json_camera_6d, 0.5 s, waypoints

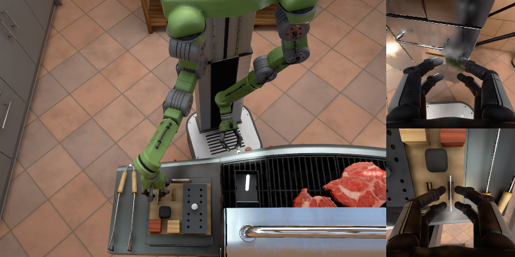R -144 252 1366, 4 54 84, -100 1 5, 15, tips 18 -16 146, 18 15 146, -18 15 146, -18 -16 146. L 204 100 1770, 19 98 8, -98 19 -5, 28, tips 18 22 147, 18 -22 147, -18 -22 147, -18 22 147. Base. Camera 2318, -4 -43 -90
{"right": {"position": [-0.144, 0.252, 1.366], "rotation": [-0.015, 0.844, -0.535, -0.999, 0.010, 0.045], "gripper": 0.015, "thumb": [0.018, -0.016, 0.146], "index": [0.018, 0.015, 0.146], "middle": [-0.018, 0.015, 0.146], "ring": [-0.018, -0.016, 0.146]}, "left": {"position": [0.204, 0.100, 1.770], "rotation": [0.061, 0.071, -0.996, -0.980, 0.192, -0.046], "gripper": 0.028, "thumb": [0.018, 0.022, 0.147], "index": [0.018, -0.022, 0.147], "middle": [-0.018, -0.022, 0.147], "ring": [-0.018, 0.022, 0.147]}, "base": [0.000, 0.000, 0.000]}

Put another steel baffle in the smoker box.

{"right": {"position": [-0.143, 0.271, 1.389], "rotation": [-0.022, 0.871, -0.491, -0.999, 0.003, 0.051], "gripper": 0.017, "thumb": [0.018, -0.017, 0.147], "index": [0.018, 0.016, 0.147], "middle": [-0.018, 0.016, 0.147], "ring": [-0.018, -0.017, 0.147]}, "left": {"position": [0.204, 0.100, 1.770], "rotation": [0.060, 0.070, -0.996, -0.980, 0.193, -0.046], "gripper": 0.028, "thumb": [0.018, 0.022, 0.147], "index": [0.018, -0.022, 0.147], "middle": [-0.018, -0.022, 0.147], "ring": [-0.018, 0.022, 0.147]}, "base": [0.000, 0.000, 0.000]}
